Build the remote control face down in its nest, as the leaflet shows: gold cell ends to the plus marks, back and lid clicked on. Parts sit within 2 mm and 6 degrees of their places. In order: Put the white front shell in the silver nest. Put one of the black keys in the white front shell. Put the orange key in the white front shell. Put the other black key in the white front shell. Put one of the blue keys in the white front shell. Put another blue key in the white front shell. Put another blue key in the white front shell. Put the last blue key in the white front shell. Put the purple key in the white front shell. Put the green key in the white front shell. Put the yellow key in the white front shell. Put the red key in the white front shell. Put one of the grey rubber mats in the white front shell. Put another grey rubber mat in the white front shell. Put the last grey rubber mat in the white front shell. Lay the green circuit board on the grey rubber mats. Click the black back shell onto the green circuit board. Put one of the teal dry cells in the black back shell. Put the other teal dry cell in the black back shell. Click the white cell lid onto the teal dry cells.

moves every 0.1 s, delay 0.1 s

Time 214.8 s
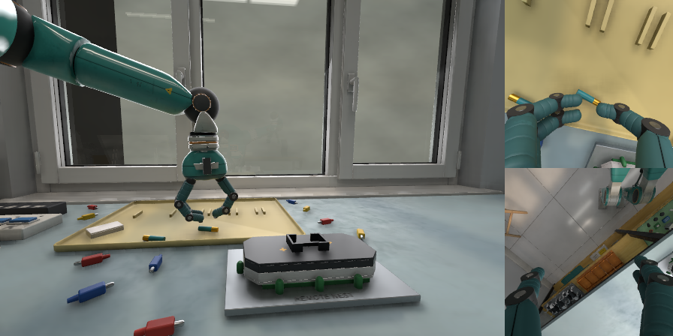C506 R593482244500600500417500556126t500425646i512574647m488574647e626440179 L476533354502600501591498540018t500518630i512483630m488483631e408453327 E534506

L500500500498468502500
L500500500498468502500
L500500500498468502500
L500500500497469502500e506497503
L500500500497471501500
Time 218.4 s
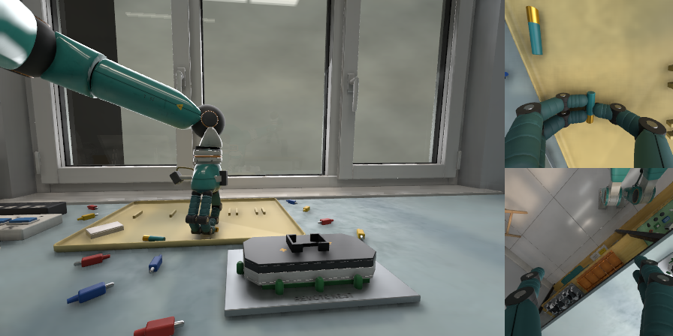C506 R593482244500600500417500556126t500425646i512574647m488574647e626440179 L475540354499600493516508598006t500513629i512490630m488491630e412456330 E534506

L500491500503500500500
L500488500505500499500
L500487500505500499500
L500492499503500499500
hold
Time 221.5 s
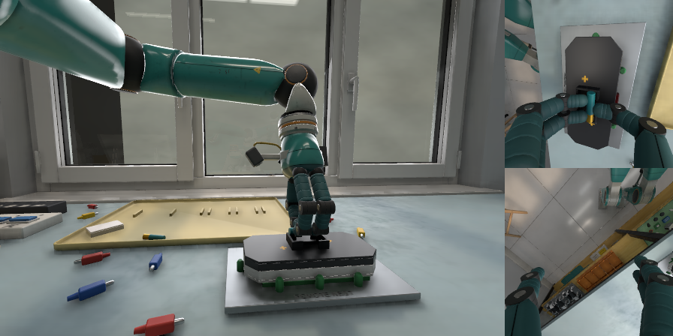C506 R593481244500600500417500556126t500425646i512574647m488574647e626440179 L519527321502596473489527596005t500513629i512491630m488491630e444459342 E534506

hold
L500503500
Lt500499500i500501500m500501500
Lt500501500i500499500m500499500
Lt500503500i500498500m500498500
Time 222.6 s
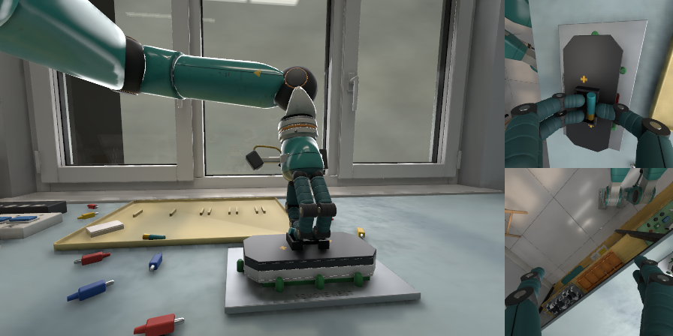C506 R593481244500600500417500556126t500425646i512574647m488574647e626440179 L519528321502596473490527596013t500516629i512486630m488486630e444460342 E534506

hold
L499496501
L498492501
L494491501
L489493500
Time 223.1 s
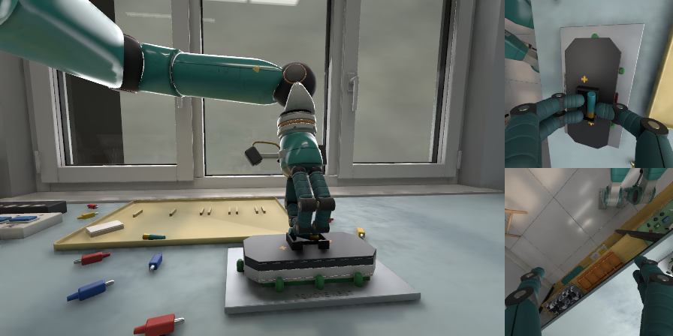C506 R593481244500600500417500556126t500425646i512574647m488574647e626440179 L518526321502596473490527596013t500516629i512486630m488485630e443459342 E534506

L485496499
L484499497
L488500494
L493501491
L498501491
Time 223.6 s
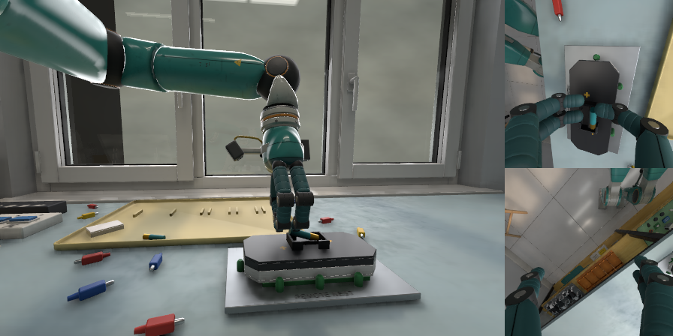C506 R593481244500600500417500556126t500425646i512574647m488574647e626440179 L511524319502596474490527596013t500516629i512486630m488485630e436457341 E534506

L501501494
L503501497
L504501499
L505500500
L504500500
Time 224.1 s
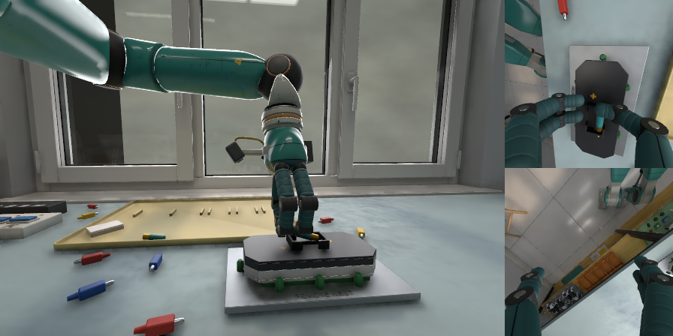C506 R593481244500600500417500556126t500425646i512574647m488574647e626440179 L512525317502596473490527596013t500516629i512486630m488485630e437458341 E534506

L503500500
hold
hold
hold
L498494501500504500500t500502500i500497500m500498500
L495488502501508500500
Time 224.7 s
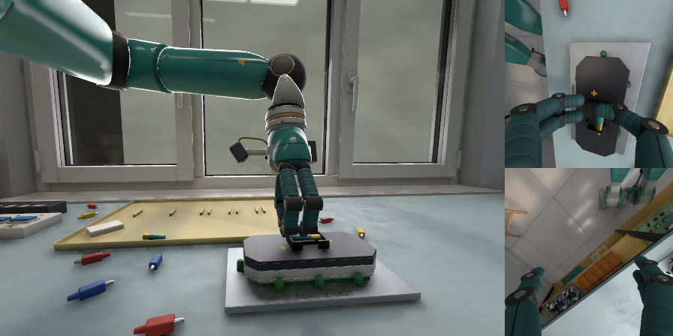C506 R593481244500600500417500556126t500425646i512574647m488574647e626440179 L513525317502596473490527596013t500516629i512486630m488485630e438458341 E534506

L490486505503517500500
L485489507504526500500
L483492508505531499500e494493498
L484495508505533498500e494494498
L485497510504533498500e492496498
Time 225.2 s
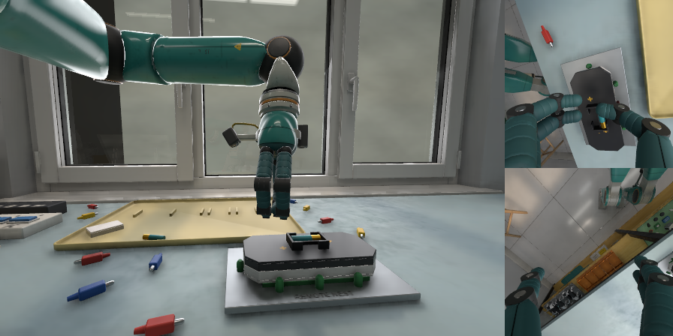C506 R593481244500600500417500556126t500425646i512574647m488574647e626439179 L507519320494598479525522594017t500518629i512483630m488484630e436455341 E534506

L484498512504532498500e489498497
L482498515504532498500e486496495
Re500502500 L481498517504532497500
L481499519503531496500
L482500519503532496500
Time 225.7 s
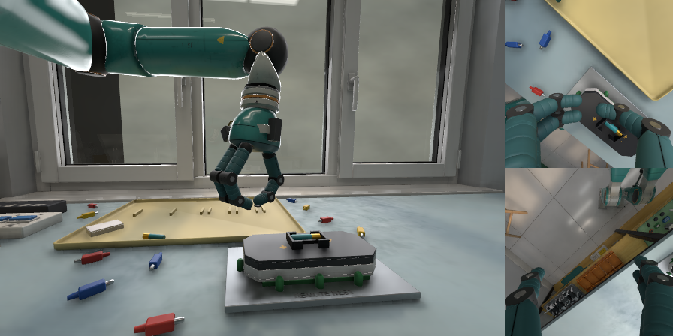C506 R593481244500600500417500556126t500425646i512574647m488574647e626439179 L498517327490599491575513565017t500518629i512483630m488483630e429452338 E534506

L482502516502532496500
L483501514502531496500
L482500512502531496500
L481500510501532496500
L480500509500532496500
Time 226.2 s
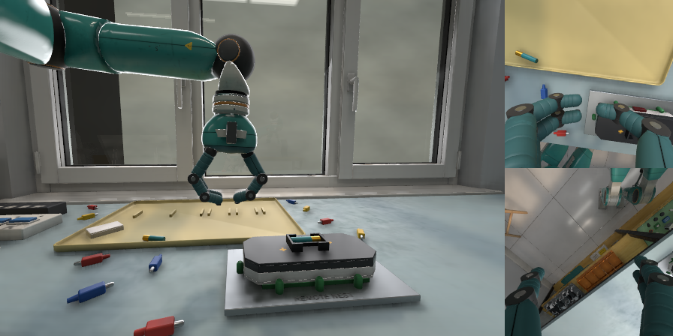C506 R593482244500600500417500556126t500425646i512574647m488574647e626440179 L488519335495600500599505513017t500518629i512483630m488483630e416452332 E534506

L479500507500532495500
L478500505499531495500
L477500504498531496500
L475500502498532497500
L474501501498532497500
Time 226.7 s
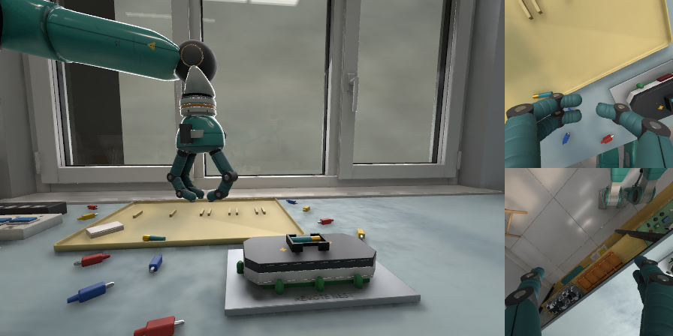C506 R593482244500600500417500556126t500425646i512574647m488574647e626440179 L476519338504600498590496456017t500518629i512483630m488483630e403448322 E534506

L474502501497532497500
L475503501497532497500
L477505502497532497500
L478508502496532498500
L478512504496533499500
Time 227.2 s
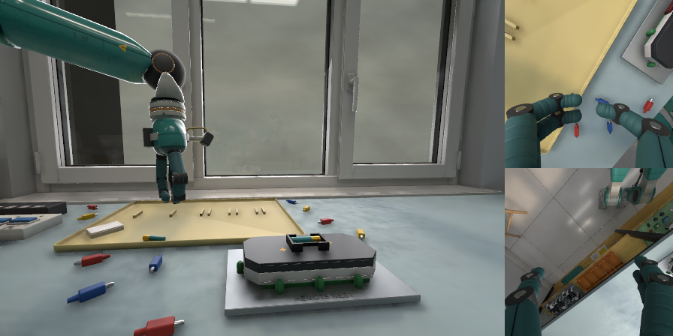C506 R593482243500600500417500556126t500425646i512574647m488574647e626440179 L462520339506599489544487411017t500518629i512483630m488483630e394444311 E534506

L478516506496534500500
L480520507496532500500
L483523507496528500500
L488521506497520501500
L493516503498513501500
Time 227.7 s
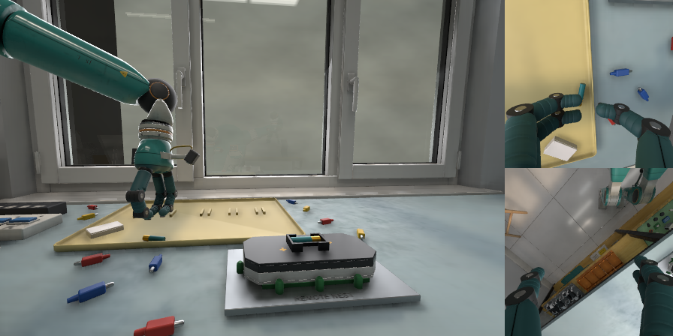C506 R593482244500600500417500556126t500425646i512574647m488574647e626440179 L452529341499598480494480402017t500518629i512483630m488483630e395446313 E534506

L497509501
hold
hold
hold
L502507500501501500500
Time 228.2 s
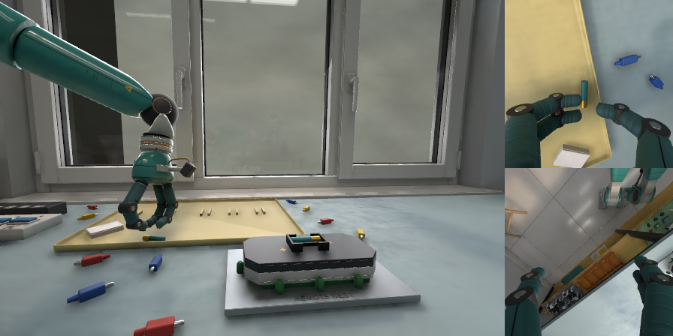C506 R593482244500600500417500556126t500425646i512574647m488574647e626440179 L450534342496597478483478404017t500518629i512483630m488483630e396447315 E534506

L503513500
L502515500
L500511500
L500506500
hold
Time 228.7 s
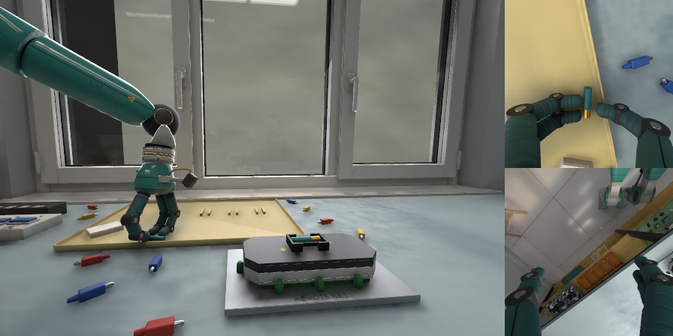C506 R593482243500600500417500556126t500425646i512574647m488574647e626440179 L451539342496598479483478404017t500518629i512483630m488483630e398449317 E534506

Lt500500501
Lt500496501i500504500m500504500
Lt500495501
Li500504500m500504500
Lt500497501i500504501m500505501
Lt500498501i500504501
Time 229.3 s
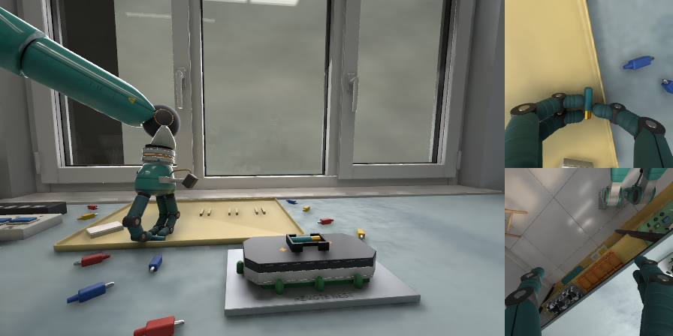C506 R593482243500600500417500556126t500425646i512574647m488574647e626440179 L451539342496598479483478404009t500513629i512487630m488487630e398449317 E534506

Lt500497500i500505500m500505500
Lt500502500i500503500m500501500
Lt500499499i500501499m500501499
Lt500498498i500502498m500502498
hold
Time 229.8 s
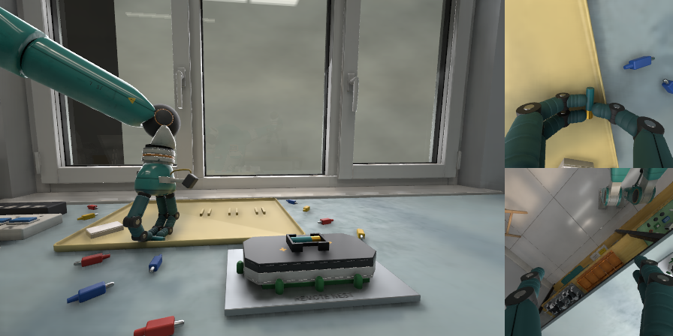C506 R593482244500600500417500556126t500425646i512574647m488574647e626440179 L451539342496598479483479404005t500512629i512490631m488490631e398449317 E534506

Lt500497499m500503499
hold
hold
L499500501
L499499503
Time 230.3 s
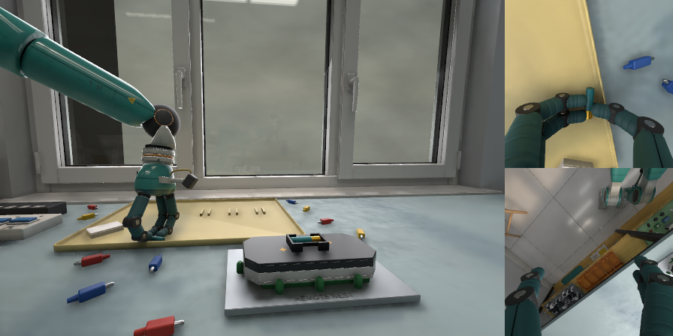C506 R593482244500600500417500556126t500425646i512574647m488574647e626440179 L451539342496598479483478404005t500512629i512490630m488490631e398449317 E534506

L499498508
L499498513
L499499515
L499500514
L499501512
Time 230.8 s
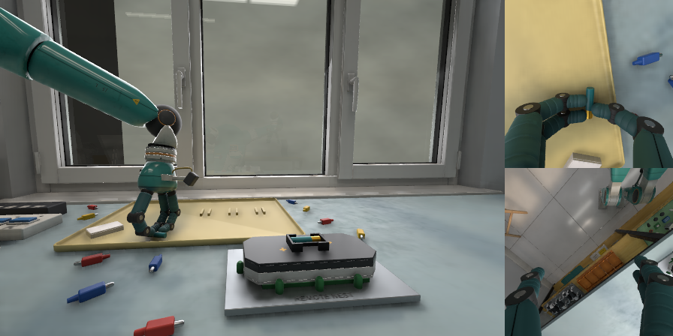C506 R593482244500600500417500556126t500425646i512574647m488574647e626440179 L450539347496598479483478404005t500512629i512490630m488490631e399450319 E534506

L500501510i500502500m500502499
L500501506t500499500i500501500m500501500
Lt500501500i500499500m500499500
Lt500502500i500497500m500498500
Lt500504500i500496500m500496500
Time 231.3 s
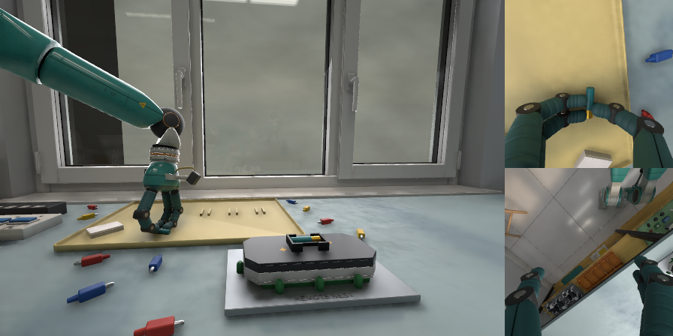C506 R593482243500600500417500556126t500425646i512574647m488574647e626440179 L450539351496598479483478404005t500512630i512490631m488490631e400451320 E534506

Lt500505500i500495500m500495500
Li500496500m500495500
hold
hold
Li500499500m500498500
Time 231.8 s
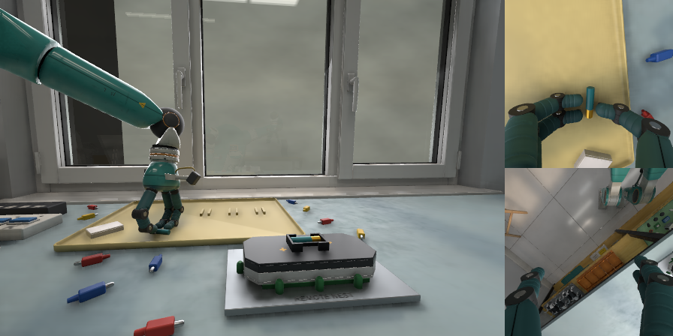C506 R593482244500600500417500556126t500425646i512574647m488574647e626440179 L450539351496598479483478404017t500518630i512484630m488484630e400451320 E534506

hold
L500497500
L500494500
L500492500
L500491500
L500491500
L500492500
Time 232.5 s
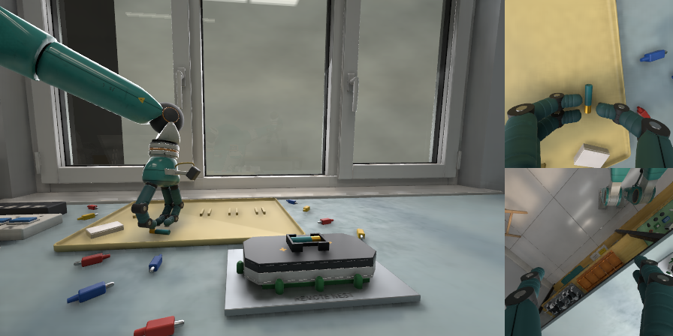C506 R593482244500600500417500556126t500425646i512574647m488574647e626440179 L450536351496598479483478404017t500518630i512484631m488483631e399450319 E534506

L500495500
hold
hold
hold
L501498499505500499500
L502497497510500498500
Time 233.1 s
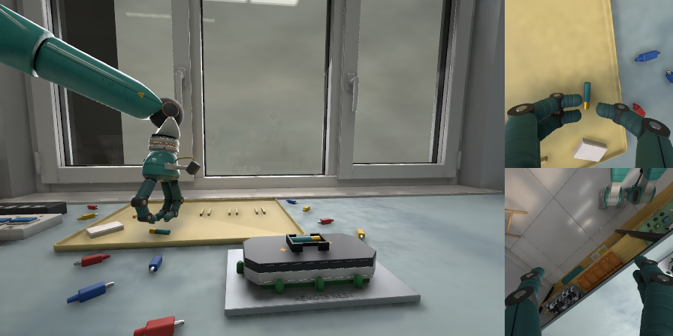C506 R593482244500600500417500556126t500425646i512574647m488574647e626440179 L450534351496598479483478404017t500518630i512484631m488483631e399449319 E534506

L502500497510500497500
L502504498508500498500
L502504499
hold
hold
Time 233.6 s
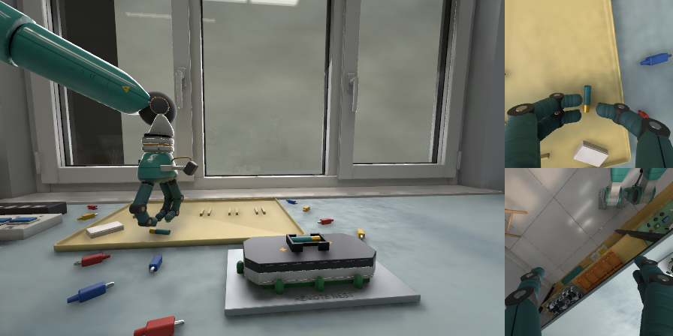C506 R593482244500600500417500556126t500425646i512574647m488574647e626440179 L451534350499600493482493402017t500518630i512484631m488483631e396447314 E534506

hold
L499506500501501499500
L499513500
L500515500
L500512501
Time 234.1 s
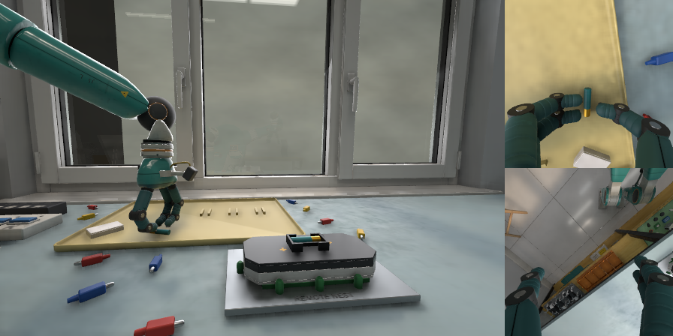C506 R593482244500600500417500556126t500425646i512574647m488574647e626440179 L451538350499600494481494402017t500518630i512484631m488483631e396447315 E534506

L500506500
hold
Lm500500501
L500501500t500495500i500504500m500504500
Lt500494500i500505500m500505500
hold
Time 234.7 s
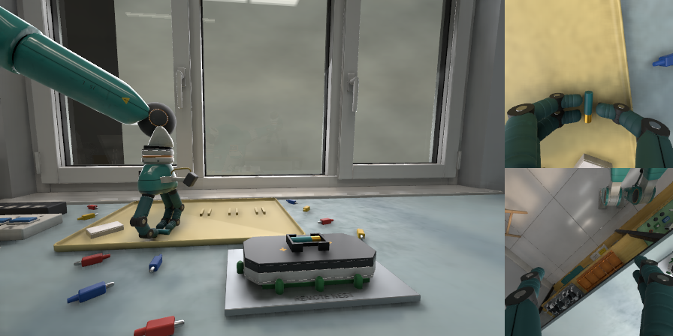C506 R593482244500600500417500556126t500425646i512574647m488574647e626440179 L451540351499600494481494402016t500517630i512484630m488483630e397448316 E534506

Lt500496500i500505500m500505500
Lt500497500i500505500m500504500
Lt500502499i500499500m500502500
Lt500500498i500501499m500500499
Lt500498498i500502499m500501499
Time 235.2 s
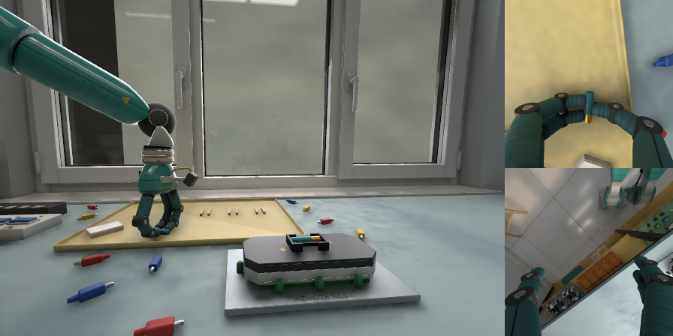C506 R593482244500600500417500556126t500425646i512574647m488574647e626440179 L451540351499600494481494402007t500512630i512489631m488489631e397448316 E534506

Li500502499
Lt500497499
Li500502499m500502499
hold
hold
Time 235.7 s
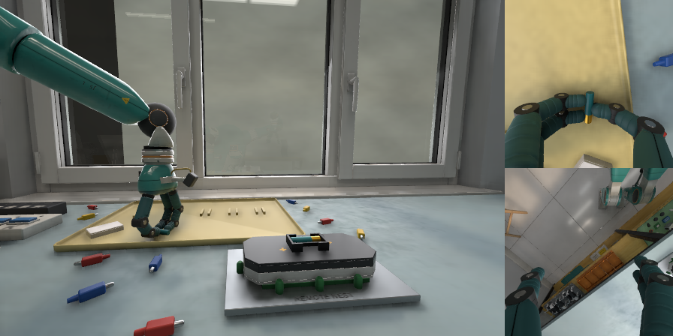C506 R593482244500600500417500556126t500425646i512574647m488574647e626440179 L451540350499600494481494402006t500512629i512489630m488488630e397448316 E534506

L500497500
L500494500
L500491500501500500500
L500490500502500500500
L500488500504500499500
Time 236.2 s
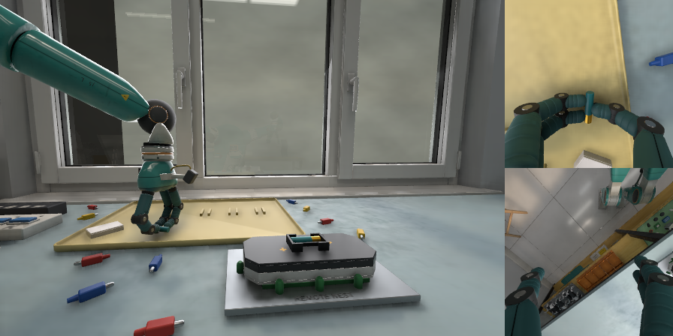C506 R593482244500600500417500556126t500425646i512574647m488574647e626440179 L451537350499600495482495402006t500512629i512489630m488489630e396447314 E534506

L500488499505500499500
L500492499504500499500
L500497500
hold
hold
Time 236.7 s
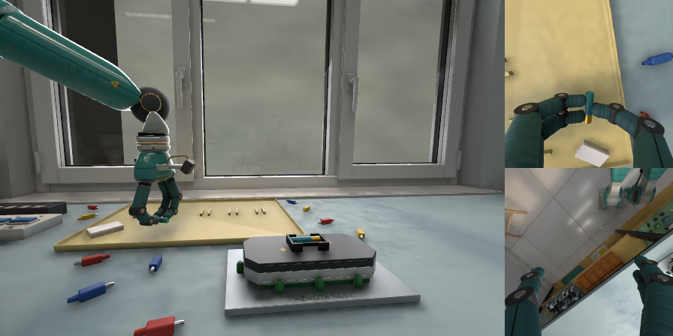C506 R593482244500600500417500556126t500425646i512574647m488574647e626440179 L451533350500600501481501402006t500512629i512489630m488489630e394444312 E534506

L507491497501499500500
L515482493501498500500
L526474490502496500500
L537471489503495499500
L550476492505495499500
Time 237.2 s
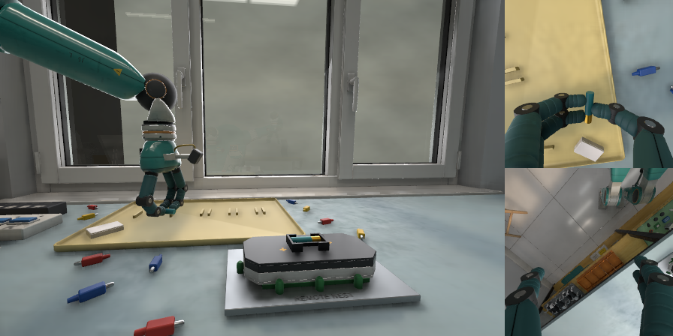C506 R593482244500600500417500556126t500425646i512574647m488574647e626440179 L457527348501600503485503401006t500512629i512489630m488489630e395444312 E534506

L558485494505494499500
L562494492505493499500e542522541
L561498487506493499500
L556499475506493500500
L550500463506493499500
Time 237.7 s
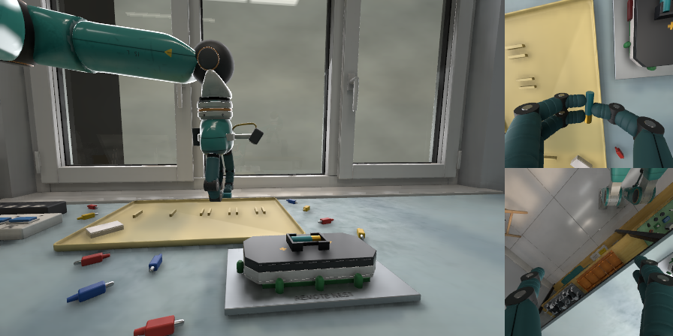C506 R593482244500600500417500556126t500425646i512574647m488574647e626440179 L487519344501599513496513401006t500512629i512489630m488489630e413454330 E534506

L545501456505493499500e559513524
L543503455505493499500
L541506463505493500500
L537511472504494500500
L526515483503496500500
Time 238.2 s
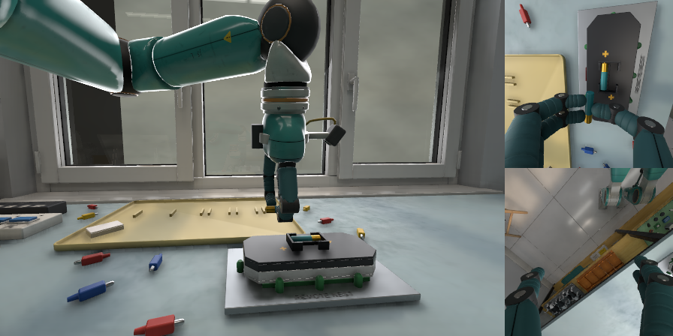C506 R593481244500600500417500556126t500425646i512574647m488574647e626440179 L512520324499597524508524403006t500512629i512489630m488489630e446462343 E534506

L513516492
L505511497500499500500
hold
hold
hold
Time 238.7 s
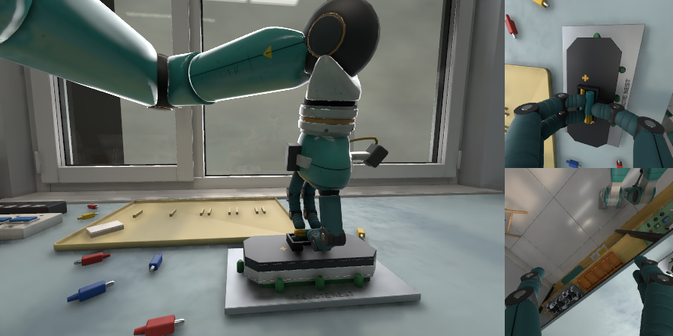C506 R593481244500600500417500556126t500425646i512574647m488574647e626440179 L520526319497596526512527404006t500512629i512489630m488489630e458467343 E534506

L499501500500500499500
L498502500
L498502500
L499502500501500500500
L500502500
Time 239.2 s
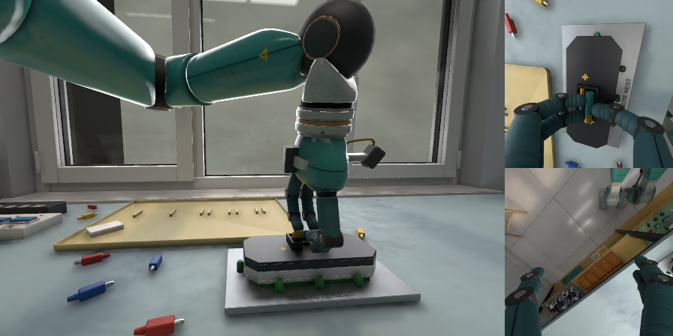C506 R593481244500600500417500556126t500425646i512574647m488574647e626440179 L519526319498596526512526404006t500512629i512489630m488489630e457467343 E534506

L500503500
L500504500
L500504500
Lt500499500i500503499
hold
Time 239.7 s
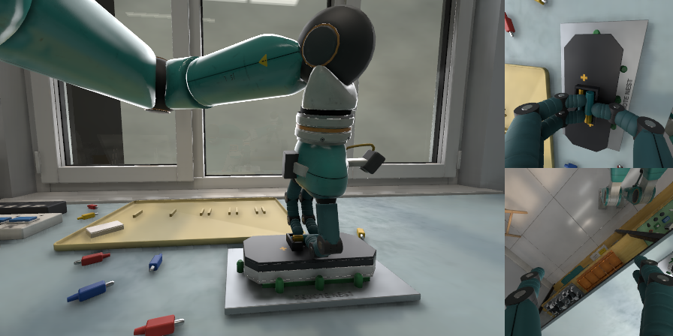C506 R593481244500600500417500556126t500425646i512574647m488574647e626440179 L519528319498596527512527405006t500512629i512489630m488489630e457468343 E534506

hold
hold
hold
hold
Lt500499500i500501500m500501500
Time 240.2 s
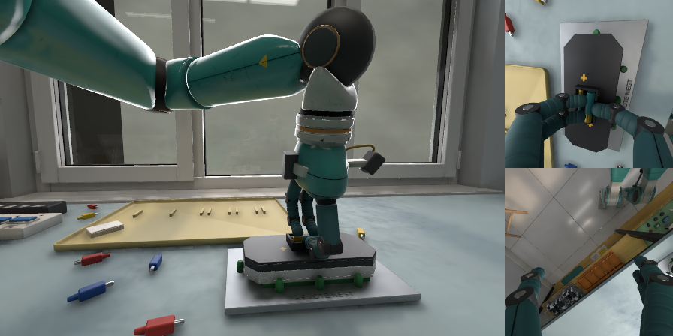C506 R593481244500600500417500556126t500425646i512574647m488574647e626440179 L519528319498596527512527405006t500512630i512490630m488489630e457468343 E534506

Lt500501500i500499500m500499500
Lt500502500i500498500m500498500
Lt500503500i500496500m500496500
Lt500503500m500497500
Li500497500
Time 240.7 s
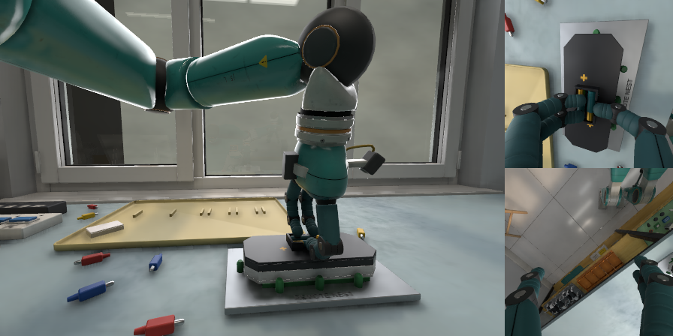C506 R593481244500600500417500556126t500425646i512574647m488574647e626440179 L519528319498596527512527405011t500515630i512487630m488486630e457468343 E534506

Lm500499501
hold
hold
L500491500
L500482500
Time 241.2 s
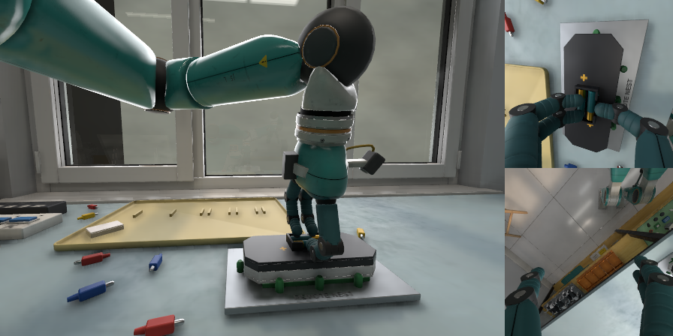C506 R593481244500600500417500556126t500425646i512574647m488574647e626440179 L519528319498596527512527405014t500516630i512485630m488485630e457468343 E534506

L500479500
L500482500
L500489500e501491499
Le499493500
hold
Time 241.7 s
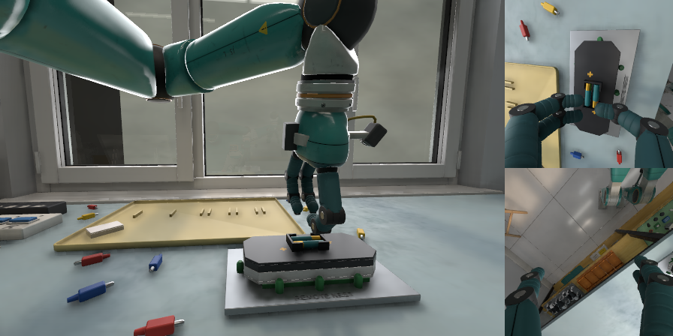C506 R593481244500600500417500556126t500425646i512574647m488574647e626440179 L519519319498596527512527405014t500516630i512485630m488485631e457463343 E534506

hold
Li500499501m500499500
Lt500507507i500493507m500493507
Lt500524515i500475516m500475516
Lt500542517i500460517m500460517
Lt500547509i500454509m500454509
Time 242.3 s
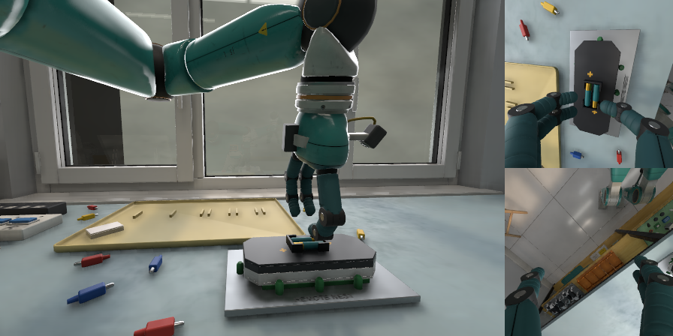C506 R593482243500600500417500556126t500425646i512574647m488574647e626440179 L519520319498596527512527405043t500531641i512470642m488470643e457463343 E534506

hold
Lt500520497i500480498m500480498
Li500490498m500490498
hold
hold
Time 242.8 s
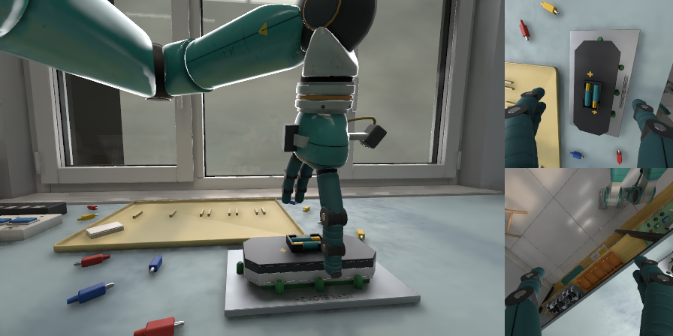C506 R593482243500600500417500556126t500425646i512574647m488574647e626440179 L519520319498596527512527405126t500574646i512428647m488427647e457463343 E534506

L499490500500499500500t500490500i500507500m500507500
L495481502499498500500t500487500i500512500m500512500
L481481508498495500500t500488500i500511500
L467487515497492500500t500492499i500511499m500510499
L457492523496489500500t500494500i500511500m500510500
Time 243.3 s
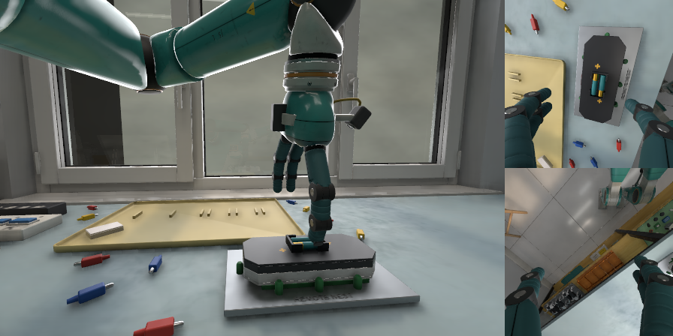C506 R593482244500600500417500556126t500425646i512574647m488574647e626440179 L513514321497597525517525405106t500562646i512439647m488438647e452460343 E534506

L453496529496487499500t500495500i500511500m500511500
L452499534496488499500t500494500i500512500m500512500
L453502536497490500500t500493500i500512500m500511500
L454503537497491500500t500493500i500512500m500511500
L453503536497490499500t500492500i500512500m500512500
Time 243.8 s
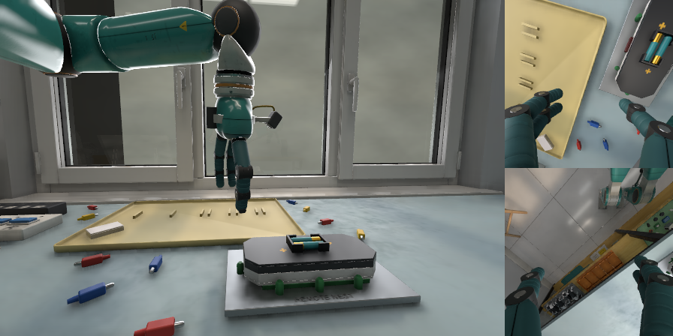C506 R593482243500600500417500556126t500425646i512574647m488574647e626440179 L488513337494598517537518409080t500552646i512456647m488455647e420455335 E534506

L450503531497489499500t500492500i500511500m500512500
L447502524496488499500t500491500i500505500m500505500
L445501514496487498500t500491500i500504500m500505500
L442501506497487498500t500489500m500504500e467479456
L441503502497488498500t500499500i500503500e471482455
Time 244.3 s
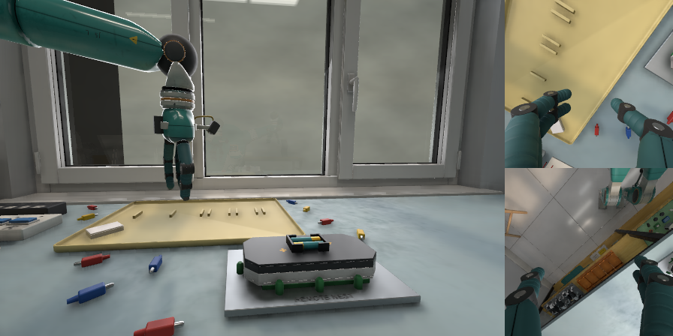C506 R593482244500600500417500556126t500425646i512574647m488574647e626440179 L460514349495599508557510418056t500540646i512467647m488466647e398445316 E534506

L442505502497488498500t500496499i500506499m500506499
L444512505496488498500t500499500i500501500m500501500
L447519508497488498500t500494499i500502499m500502499
L456525510498490498500t500497500i500498500m500498500
L465527511498492498500t500497500
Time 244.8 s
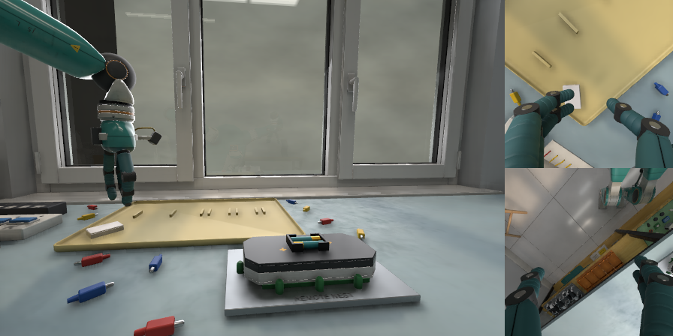C506 R593482244500600500417500556126t500425646i512574647m488574647e626440179 L430520351498600502574502433045t500534645i512471646m488471646e387437296 E534506

L477525509499495499500
L487520505499497500500
L495511501
L498504500
hold
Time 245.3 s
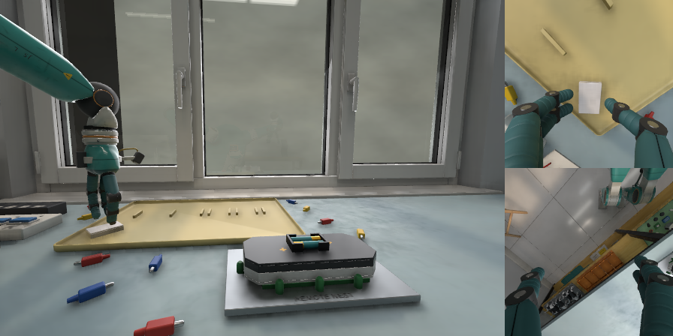C506 R593482244500600500417500556126t500425646i512574647m488574647e626440179 L421530354500600499578499438045t500532645i512470646m488469646e388437297 E534506

hold
L503507500
L504513500e500506506
L503514500501500500500
L501510501
L500506500
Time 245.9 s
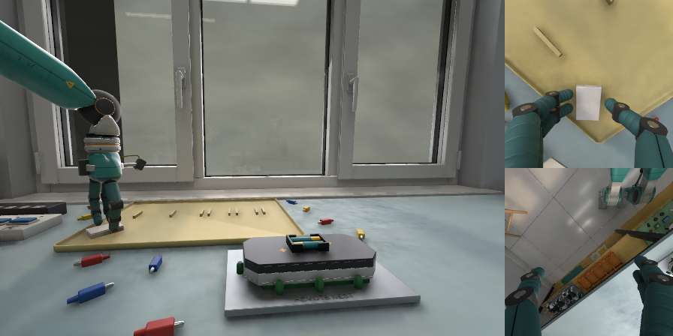C506 R593482244500600500417500556126t500425646i512574647m488574647e626440179 L422534354500600500578500438045t500532645i512470646m488469646e388439299 E534506

L500502500
hold
Lt500495500i500504500m500505500
hold
Li500504500
Lt500495500i500504500m500505500
